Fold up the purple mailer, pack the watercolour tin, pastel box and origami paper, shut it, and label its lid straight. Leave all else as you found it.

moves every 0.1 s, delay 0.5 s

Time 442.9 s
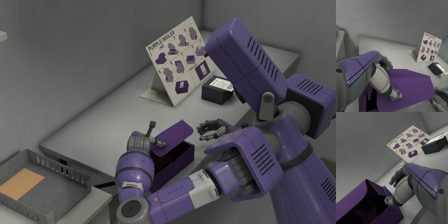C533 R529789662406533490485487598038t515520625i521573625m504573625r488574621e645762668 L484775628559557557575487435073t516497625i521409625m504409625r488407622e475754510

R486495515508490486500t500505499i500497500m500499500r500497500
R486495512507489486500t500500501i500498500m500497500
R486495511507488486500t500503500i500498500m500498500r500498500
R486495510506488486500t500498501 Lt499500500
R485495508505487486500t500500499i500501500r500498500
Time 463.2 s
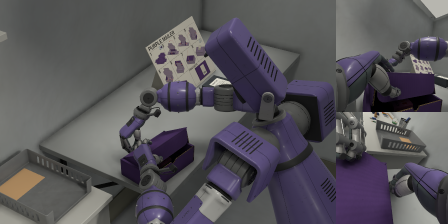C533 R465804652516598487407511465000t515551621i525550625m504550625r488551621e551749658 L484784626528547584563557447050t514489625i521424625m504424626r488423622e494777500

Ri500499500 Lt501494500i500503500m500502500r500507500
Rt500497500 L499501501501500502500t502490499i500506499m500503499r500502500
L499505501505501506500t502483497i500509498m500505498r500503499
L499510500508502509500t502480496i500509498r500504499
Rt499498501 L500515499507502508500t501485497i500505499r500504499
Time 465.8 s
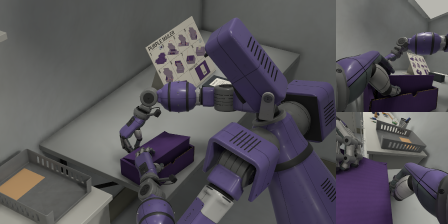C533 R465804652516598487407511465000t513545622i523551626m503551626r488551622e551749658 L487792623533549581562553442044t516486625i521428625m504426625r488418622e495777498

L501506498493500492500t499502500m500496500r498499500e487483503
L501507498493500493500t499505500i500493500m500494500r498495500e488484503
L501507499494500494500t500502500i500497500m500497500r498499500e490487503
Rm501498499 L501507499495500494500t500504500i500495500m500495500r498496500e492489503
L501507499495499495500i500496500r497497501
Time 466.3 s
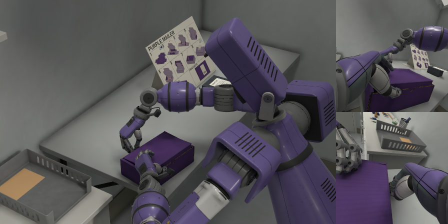C533 R465804652516598487407511465000t513545622i523551626m503551626r488551622e551749658 L488794622541554574568535436058t516491624i521419625m504418625r488412621e487768498

hold
R498497501t500501500 L500502500
R496490504i500498499 L500494500t500501500
R495483506t501500500i500499500m500499499 L500485501r495501501
R498479508t500496501i500502501m500501500r500502500e499485503 L500477501r496501501
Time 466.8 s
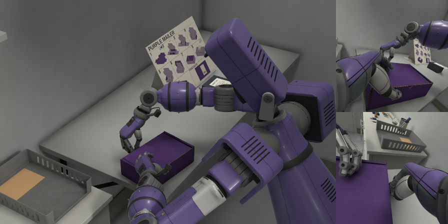C533 R465804652516598487407511465000t513545622i523551626m503551626r488551622e551749658 L488796621546555569571524434070t515496624i521411625m504411625r490405620e483761499

R503479507t500491501i500505501m500505500r500506500 L501479500r500503500
R506481508t500488501i500509501m500508500r500508500 L501488500r502504500
R506482507t500493501i500507500m500505500r500505500
R506482507t500493501i499507500m500506500r500506500 L500500500
R506481507t501497501i499507500
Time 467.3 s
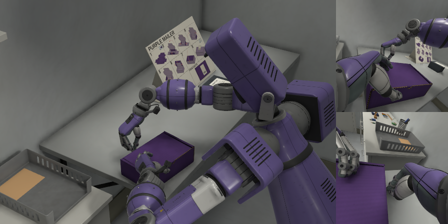C533 R464799653516598486407511465000t513545622i523552626m503551626r488551622e550745658 L488792621546556568572521434073t515497624i521409625m504409625r486405622e481757499

R506482507t501495500i499507499m500506499r500506500
R505484506t501496500m500504500
Rt501497500
Rt501499501
hold
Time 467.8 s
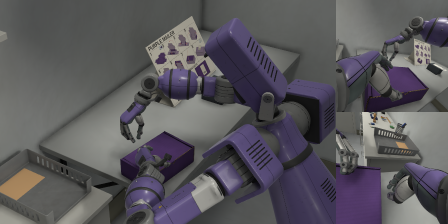C533 R467788657516598487407511465014t513532624i522560627m503561626r488561621e553740663 L489787621547556568572521434074t515498624i521409625m504409625r487409622e480755498

hold
B500498500
R500500500 B500494499
B500486497
B500479496
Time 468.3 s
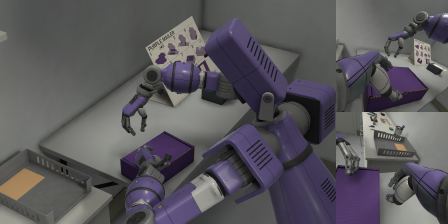C533 R468784659516598487407511465021t515528624i521565626m503565626r488565621e555739664 L489788621547556568572521434074t515498624i521409625m504409625r487409622e480755498

B501473495
B501468494
B500466494
B500467494
B500469494
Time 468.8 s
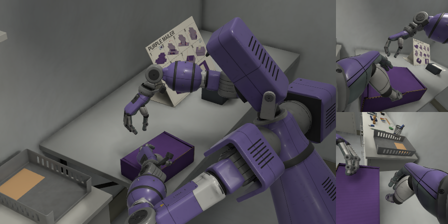C533 R472784663516598487407511466021t515529625i521565626m503565626r488565621e558739668 L492788625547556568572521433074t515498624i521409625m504409625r487409622e483755503

B500472495
B500478496
B500485497
B500493498
hold
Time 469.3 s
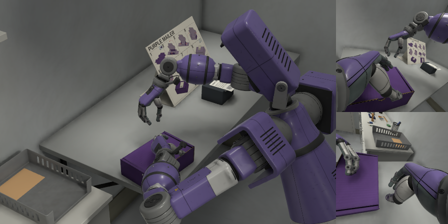C533 R486784679516598486406511468021t515528625i521565626m503565626r488565621e572739682 L505787641549556567570521432074t515498624i521409625m504409625r487409622e493755518

hold
Ri500501500 B500500500
Rt500494501i499508502m501496497r500498499
Rt500481502i498522502m501483482r501485490
Rt500468501i496531500m502478463r502477473
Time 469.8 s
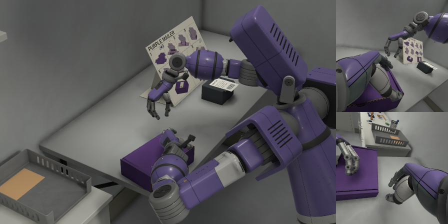C533 R491784685516598486406511469021t515528625i521565626m503565626r488565621e578739688 L510788647549556566569521431074t515498624i521409625m504409625r487409622e497755525

Rt501468498i495531496m502487458r502479455
Rt500478496m501496472r502491458
Rm500499488
Rm500500495r500501491
Rr500500497
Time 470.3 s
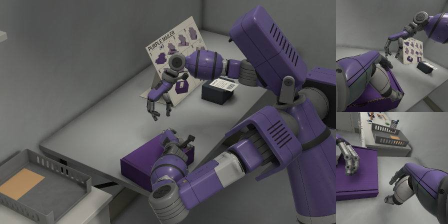C533 R491784685516598486406511469050t515503627i518593627m506544596r489544601e578739688 L510788647549556566569521431074t515498624i521409625m504409625r487409622e497755525

R504500504499501502500t500502501i499498501m500501498
R517501516497502506500
R530503527494503510500t500504501i500497501 L500500500499500501500t500499500i500501500
R537504532493504513500t500505501i500496501m500500499 L497499500498500504500
R536504531493505513500t500502500i501500500 L494498499495501508500t500498500m500501500r500502500
